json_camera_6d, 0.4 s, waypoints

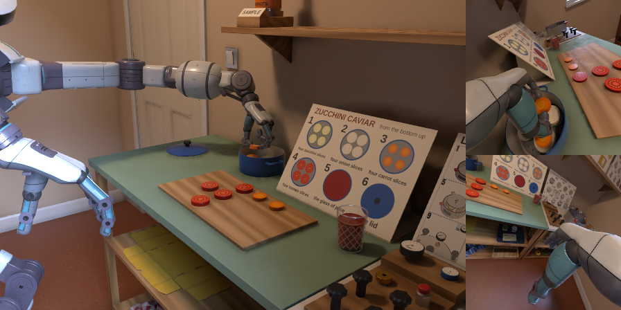R -299 124 764, 1 95 32, 100 -3 8, 119, tips 21 -14 152, 30 130 154, 6 130 155. L 83 -23 1506, -10 99 13, -71 -16 69, 21, tips 24 -29 133, 25 -87 135, 9 -54 85. Base. Camera 543, 0 -95 -32
{"right": {"position": [-0.299, 0.124, 0.764], "rotation": [-0.086, -0.314, 0.946, 0.996, -0.032, 0.080], "gripper": 0.119, "thumb": [0.021, -0.014, 0.152], "index": [0.030, 0.130, 0.154], "middle": [0.006, 0.130, 0.155]}, "left": {"position": [0.083, -0.023, 1.506], "rotation": [-0.699, 0.021, -0.715, -0.708, -0.164, 0.687], "gripper": 0.021, "thumb": [0.024, -0.029, 0.133], "index": [0.025, -0.087, 0.135], "middle": [0.009, -0.054, 0.085]}, "base": [0.000, 0.000, 0.000]}

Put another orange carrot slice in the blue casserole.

{"right": {"position": [-0.299, 0.124, 0.764], "rotation": [-0.085, -0.314, 0.946, 0.996, -0.032, 0.079], "gripper": 0.119, "thumb": [0.021, -0.014, 0.152], "index": [0.030, 0.130, 0.154], "middle": [0.006, 0.130, 0.155]}, "left": {"position": [0.081, 0.020, 1.516], "rotation": [-0.700, 0.026, -0.713, -0.707, -0.158, 0.689], "gripper": 0.020, "thumb": [0.024, -0.031, 0.133], "index": [0.025, -0.086, 0.135], "middle": [0.009, -0.054, 0.084]}, "base": [0.000, 0.000, 0.000]}
